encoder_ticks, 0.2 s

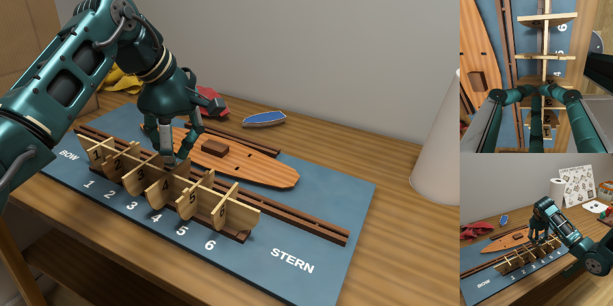R joints -50 6 110 -24 -83 -144, 356 264 121, 1 1 -100, -98 -19 -1, 12, tips 0 -16 152, 12 7 152, -12 7 152. Torso joints 842. Camera 290 -215 452, 28 78 -56, 95 -32 3
1474,2118,3296,1772,1105,404,12,0,-16,152,12,7,152,-12,7,152,842

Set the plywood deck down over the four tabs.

1472,2201,3185,1769,1129,417,45,0,-33,152,28,17,152,-28,17,152,842
